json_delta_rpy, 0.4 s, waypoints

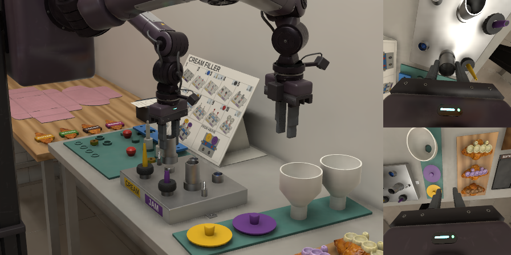R 475 -360 1145, 0 0 -100, 1 -100 0, 28. L 410 79 985, 0 0 -100, -95 -32 0, 39. Base. Camera -366 -1400 1613, 47 82 -33, 87 -50 -1

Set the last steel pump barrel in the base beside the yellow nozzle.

{"right": {"position": {"x": 0.0, "y": -0.7, "z": -0.2}}, "left": {"position": {"x": 0.2, "y": -0.6, "z": -1.4}, "rotation": {"roll": 0.0, "pitch": 0.0, "yaw": 0.1}, "grip": 0.00}}
